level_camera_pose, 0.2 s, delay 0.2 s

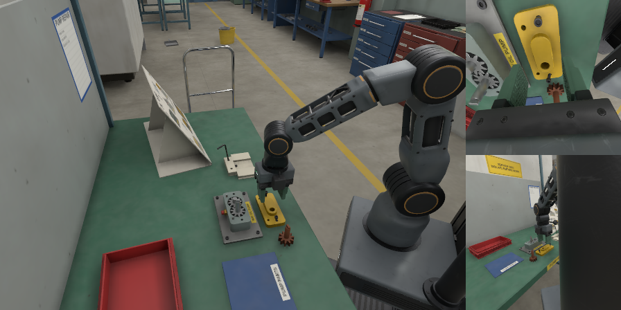R 108 561 581, -1 100 0, 98 1 21, 50. Base. Camera 633, 0 59 81, 100 1 0
R527640395499600500598501521050 B500500500

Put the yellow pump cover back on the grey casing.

R527648395499600500598501521050
